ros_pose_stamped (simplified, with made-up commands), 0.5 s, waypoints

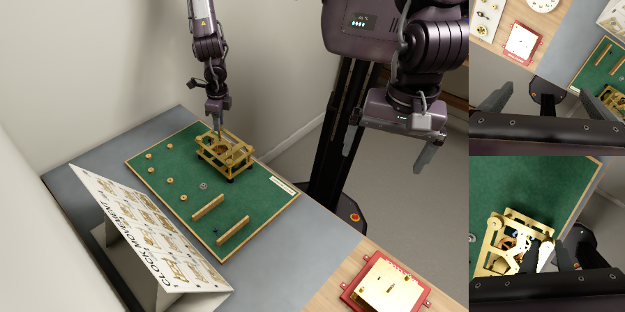R 252 -405 118, 0 0 -100, -99 -12 0, 26. L 540 62 407, 0 0 -100, 0 -100 0, 110. Base. Camera 999 -26 811, -64 -28 -71, -38 92 -2
right_pose: {position: {x: 0.2523, y: -0.4053, z: 0.1180}, orientation: {x: 0.748, y: -0.664, z: 0.001, w: 0.001}}
right_gripper: {position: 0.0261}
left_pose: {position: {x: 0.5400, y: 0.0621, z: 0.4068}, orientation: {x: -1.000, y: 0.000, z: 0.001, w: 0.001}}
left_gripper: {position: 0.1100}
base: {forward: 0.0000, left: 0.0000, turn_left: 0.000}

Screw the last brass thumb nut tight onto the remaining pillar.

right_pose: {position: {x: 0.2513, y: -0.4039, z: 0.1169}, orientation: {x: 0.747, y: -0.665, z: 0.001, w: 0.001}}
right_gripper: {position: 0.0001}
left_pose: {position: {x: 0.5398, y: 0.0622, z: 0.4068}, orientation: {x: -1.000, y: 0.000, z: 0.000, w: 0.001}}
base: {forward: -0.0004, left: 0.0003, turn_left: 0.000}
